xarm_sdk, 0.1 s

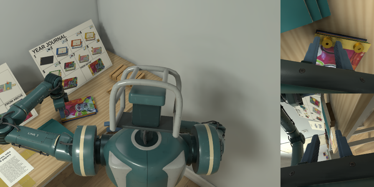R 294 166 65, -1 99 -17, 6 -17 -98, 34. L 402 402 45, 0 0 -100, 95 32 0, 31. Base. Camera -556 30 1071, 73 -1 -68, -1 -100 0
right.set_servo_cartesian([293.6, 166.0, 64.5, -99.8, -3.4, 0.9])
right.set_gripper_position(259)
left.set_servo_cartesian([402.2, 402.0, 44.6, 179.8, 0.1, 108.7])
left.set_gripper_position(238)
base.move(0.0, 0.0, 0.0)

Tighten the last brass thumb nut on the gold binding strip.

right.set_servo_cartesian([293.7, 166.0, 64.2, -99.8, -3.3, 0.9])
left.set_servo_cartesian([401.9, 402.1, 44.6, 179.9, 0.0, 115.0])
base.move(-0.2, -0.1, 0.0)
